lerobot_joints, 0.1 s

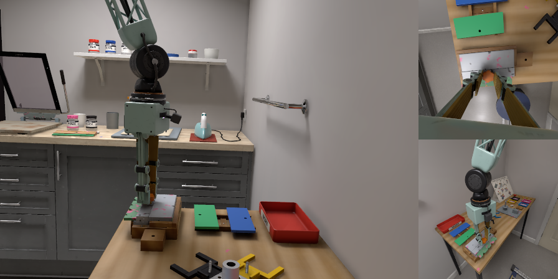R joints -24 47 109 0 24 -144, 703 301 87, 0 0 -100, -22 -98 0, 35. Torso joints 243. Base. Camera 834 -567 368, 3 99 -15, 100 -3 4
{"j1.pos": -24.0, "j2.pos": 46.5, "j3.pos": 109.3, "j4.pos": 0.5, "j5.pos": 24.0, "j6.pos": -143.8, "grip.pos": 20, "t1.pos": 243.2, "forward.pos": 0.0, "left.pos": 0.0, "turn_left.pos": 0.0}

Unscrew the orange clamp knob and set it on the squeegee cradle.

{"j1.pos": -24.0, "j2.pos": 46.6, "j3.pos": 109.2, "j4.pos": 0.6, "j5.pos": 24.1, "j6.pos": -160.8, "grip.pos": 14, "t1.pos": 243.2, "forward.pos": -0.1, "left.pos": 0.1, "turn_left.pos": 0.0}
